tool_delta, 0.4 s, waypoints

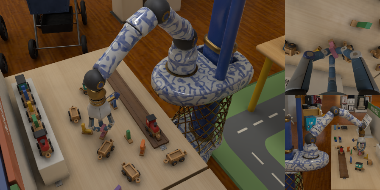R -164 903 750, -1 100 1, 26 1 -97, 14, tips 0 -13 145, 15 9 147, -13 6 145. Base. Camera 1796, 0 70 72, 100 0 0

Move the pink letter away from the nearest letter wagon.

R508486461498501546487t500503499i493493496m504502499 B500500500
